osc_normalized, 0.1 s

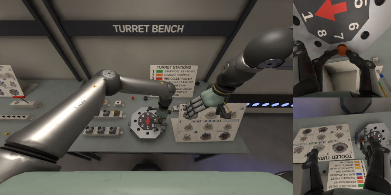R 372 -265 354, 0 0 -100, 0 100 0, 126, tips 0 -75 145, 23 74 147, 0 74 147, -23 74 147. L 472 -106 90, -3 1 -100, 96 -28 -3, 19, tips 0 18 144, 23 -97 134, 0 -18 146, -23 -97 134. Base. Head 0 50. Camera 131 -2 752, 64 0 -77, 0 -100 0

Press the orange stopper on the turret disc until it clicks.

[0.000, 0.000, 0.000, 0.000, 0.000, 0.000, -1.00, 0.000, 0.000, 0.000, 0.000, 0.000, 0.000, 0.000, 0.000, 0.000, 0.000, 0.000, 0.000, 0.019, 0.040, 0.089, 0.001, 0.001, 0.048, 0.82, 0.000, 0.011, 0.005, 0.000, 0.000, 0.000, 0.000, -0.020, 0.008, 0.000, 0.000, 0.000, 0.000, 0.000, 0.000, 0.000, 0.000]
